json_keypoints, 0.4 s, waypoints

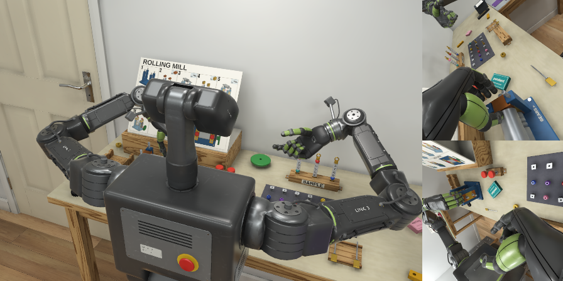R 420 -140 264, -63 76 17, 21 37 -91, 28, tips 15 17 124, 15 77 126, 6 43 74, -10 40 66, -21 39 60. L 403 214 139, -3 -6 -100, 0 100 -6, 34, tips 14 -22 124, 21 -72 125, 4 -72 125, -12 -70 122, -28 -72 110. Base. Camera -545 -265 821, 81 29 -51, 35 -94 2
{"right": {"points": [495.2, -231.3, 244.5, 415.1, -148.7, 286.0, 424.9, -131.2, 242.9], "thumb": [15.3, 17.3, 124.2], "index": [15.3, 76.6, 125.5], "middle": [6.3, 43.2, 74.5], "ring": [-9.7, 39.9, 65.9], "little": [-21.1, 39.0, 59.6]}, "left": {"points": [406.4, 220.8, 259.2, 402.7, 241.1, 137.9, 402.5, 186.8, 141.0], "thumb": [14.2, -22.4, 124.2], "index": [21.3, -71.9, 125.4], "middle": [3.8, -71.8, 125.3], "ring": [-12.5, -70.0, 122.1], "little": [-28.1, -71.8, 109.8]}, "base": [0.0, 0.0, 0.000]}

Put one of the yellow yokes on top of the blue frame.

{"right": {"points": [495.3, -231.1, 244.4, 415.2, -148.6, 286.1, 425.0, -131.1, 242.8], "thumb": [15.2, 16.7, 124.1], "index": [15.2, 76.5, 125.6], "middle": [6.3, 43.2, 73.7], "ring": [-9.7, 40.1, 65.2], "little": [-20.9, 39.0, 59.6]}, "left": {"points": [406.4, 220.9, 275.9, 402.6, 242.2, 154.5, 402.4, 185.8, 157.7], "thumb": [14.8, -20.3, 124.2], "index": [21.2, -72.3, 125.3], "middle": [3.8, -72.2, 125.3], "ring": [-12.4, -73.3, 122.0], "little": [-27.1, -74.7, 108.7]}, "base": [0.0, 0.2, 0.000]}
